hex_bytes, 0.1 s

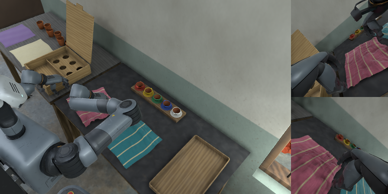R -256 1058 912, 0 100 -1, 83 1 55, 47, tips 17 15 124, 26 78 124, 6 79 124, -15 79 121. L -490 1013 1002, 11 99 11, -70 15 -69, 46, tips 17 -15 124, 26 -78 125, 6 -78 124, -15 -78 121. Base. Camera 1945, 0 73 68, 100 0 0

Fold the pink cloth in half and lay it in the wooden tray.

8008008008008008008368008008008008008008008008008008008007ED7FE7F380080080082F800800800800800800800800800800800800800800800
